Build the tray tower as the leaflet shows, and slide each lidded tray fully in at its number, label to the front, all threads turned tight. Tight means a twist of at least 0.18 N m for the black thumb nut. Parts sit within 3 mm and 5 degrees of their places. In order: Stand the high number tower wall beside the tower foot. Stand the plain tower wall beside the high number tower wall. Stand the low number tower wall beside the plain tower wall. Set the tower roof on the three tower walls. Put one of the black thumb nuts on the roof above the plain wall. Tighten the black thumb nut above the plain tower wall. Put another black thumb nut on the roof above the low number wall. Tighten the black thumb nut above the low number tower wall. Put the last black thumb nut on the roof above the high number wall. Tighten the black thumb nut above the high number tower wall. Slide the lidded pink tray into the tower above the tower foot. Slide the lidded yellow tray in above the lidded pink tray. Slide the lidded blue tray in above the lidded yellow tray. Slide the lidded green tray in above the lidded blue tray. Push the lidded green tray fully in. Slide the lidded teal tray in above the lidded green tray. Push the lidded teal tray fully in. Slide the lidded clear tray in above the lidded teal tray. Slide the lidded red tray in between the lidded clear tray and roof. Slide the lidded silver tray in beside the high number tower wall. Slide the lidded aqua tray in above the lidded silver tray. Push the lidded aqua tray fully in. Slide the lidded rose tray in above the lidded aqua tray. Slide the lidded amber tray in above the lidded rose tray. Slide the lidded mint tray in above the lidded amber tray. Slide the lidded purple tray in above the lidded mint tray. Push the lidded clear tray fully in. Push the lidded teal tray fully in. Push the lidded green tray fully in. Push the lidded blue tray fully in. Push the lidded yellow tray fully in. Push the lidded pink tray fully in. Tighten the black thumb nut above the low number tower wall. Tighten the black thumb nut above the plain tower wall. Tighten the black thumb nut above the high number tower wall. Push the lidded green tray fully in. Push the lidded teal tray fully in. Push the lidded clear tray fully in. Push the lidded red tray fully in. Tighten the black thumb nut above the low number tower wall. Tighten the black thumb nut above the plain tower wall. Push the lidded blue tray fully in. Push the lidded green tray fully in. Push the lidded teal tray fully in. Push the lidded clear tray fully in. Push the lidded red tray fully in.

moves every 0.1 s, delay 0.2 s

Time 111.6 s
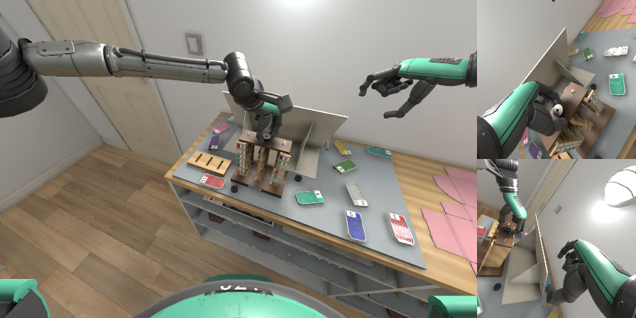C548 R582552343478594526439466572041t515509617i515586618m506544575r490540566l478539559e627533234 L519579346500600499433499426028t515474624i524432625m506431625r490460566l478461559e424515300 E500545

L500499501500448500500t500496500i500505500m500504500
L500500500501464500500t500496500i500505500m500499500e530493502
L500500499500487501500t501499500i500501500m500501500
L499500499499518501500t501494498i499501499m500503499r500500499
L499500500499543500500t502490497i499504498m500507498r500500497l501499498
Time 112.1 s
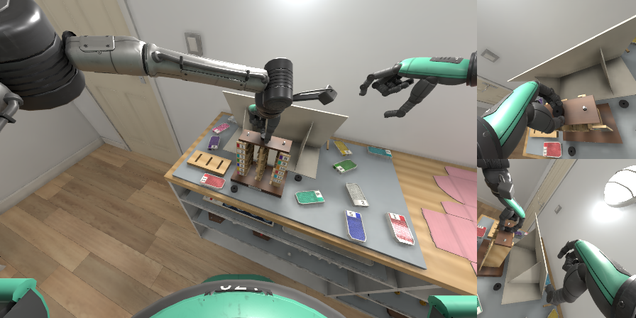C548 R582552343478594526439466572041t515509617i515586618m506544575r490540566l478539559e626533234 L519578347500600500500500400020t514471625i524438626m506433626r490460566l478461559e437513302 E500545

L498500500500551500500t501491497m500505498e464513497
L498500500500550500500m500505498r500500497l501499497
L500499500500547499500t499491497i499505499m500505498r500500497
L501499501500545499500t499490497l500500498
L501499501500544499500r499500497l500500498
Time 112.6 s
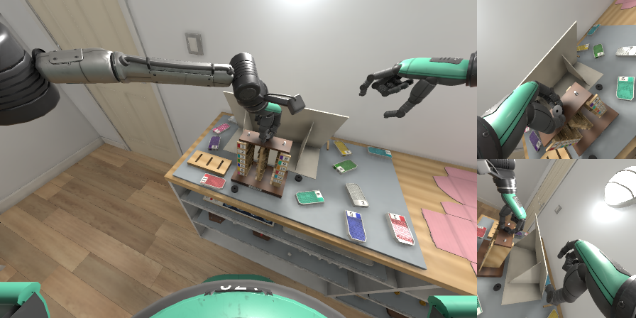C548 R582552343478594526439466572041t515509617i515586618m506544575r490540566l478539559e627533234 L519579346499600500432499427018t516469624i524438625m506435625r491460563l479460557e425518301 E500545

L500499501499544499500t498490497l500500498e508521505
L500499501499544499500r500500497l500499498
L500498501500546499500
L500500500500551500500r500499497l500499498
L500499500501554500500
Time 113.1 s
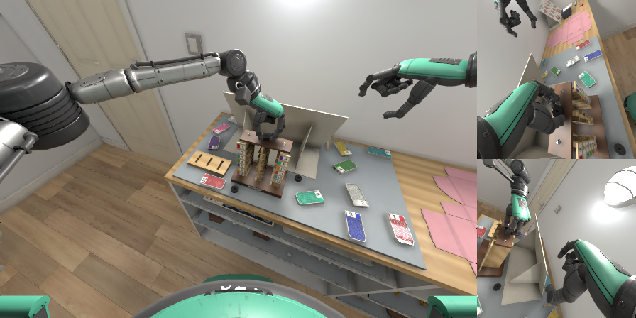C548 R582553343478594526439466572041t515509617i515586618m506544575r490540566l478539559e627533234 L519579347500600499400500499018t516469624i524438625m506435625r490460559l479459553e425530303 E500545

L501499500500547500500e557499502
L501499500500539500500
L500499501501535501500r500498499l500499499
L499498500501524501500
L500498499501511501500
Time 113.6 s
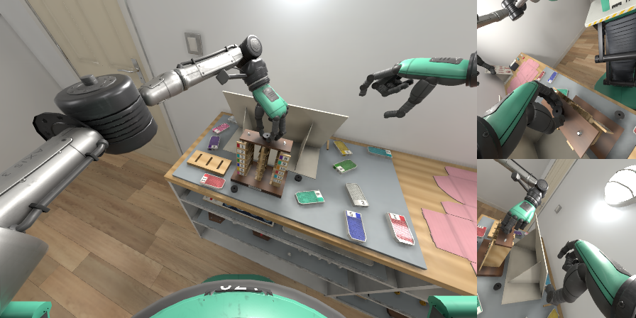C548 R582552343478594526439466572041t515509617i515586618m506544575r490540566l478539559e627533234 L519579347501600499438501578018t515469624i524438625m506435625r490458556l478458552e458534303 E500545

hold
hold
hold
hold
hold
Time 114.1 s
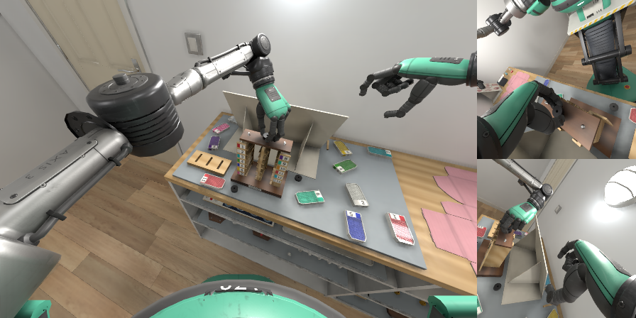C548 R582552343478594526439466572041t515509617i515586618m506544575r490540566l478539559e627533234 L519578347501600500446500584018t515469624i524438625m506435625r490457556l478458551e464533302 E500545

hold
hold
L499498499t499492498
Lt499496499i500502499m500502499
L500498500t500501500i500499500m500499500
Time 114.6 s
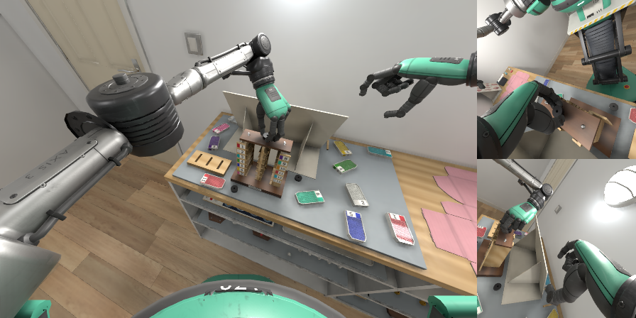C548 R582552343478594526439466572041t515509617i515586618m506544575r490540566l478539559e627533234 L519578347500600500446500584018t515469624i524438625m506435625r490457556l478458551e463533302 E500545

hold
Lt500501500i500498500m500498500
Lt500502500i500497500m500498500
Lt500504500i500496500m500496500
Lt500505500i500494500r500502504l501502503
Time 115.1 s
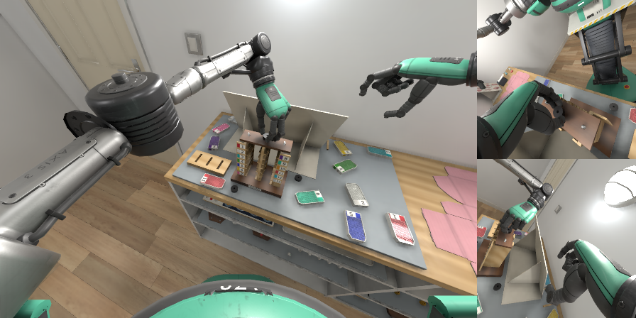C548 R582552343478594526439466572041t515509617i515586618m506544575r490540566l478539559e627533234 L519578347500600500446500584022t515471624i524436625m506433625r490457556l478458551e463533302 E500545

Lt500504500m500498500r500501504l501503504
Lr500502507l500501504
L500500500500499500500l500501502
L500500500500490500500t500501500r500500504l500500502
L499500500500476500500r500500502
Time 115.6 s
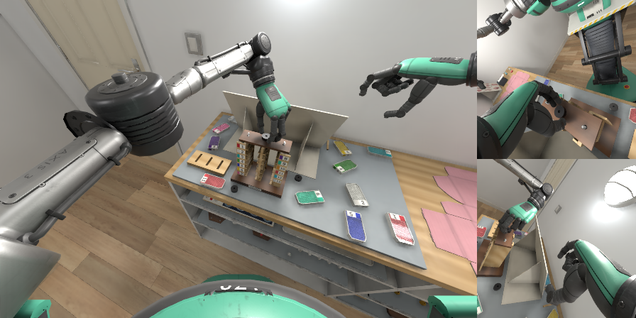C548 R582552343478594526439466572041t515509617i515586618m506544575r490540566l478539559e627533234 L519578347500600500446500584032t515476624i524430625m506429625r490459562l478460555e463533302 E500545

L498500499500468500500r500500502l500500502e445503508
L498500499500462499500
L500500499500453499500r500500502l500500502
L500500499500447499500e445491495
L501499498500448499500e456477492
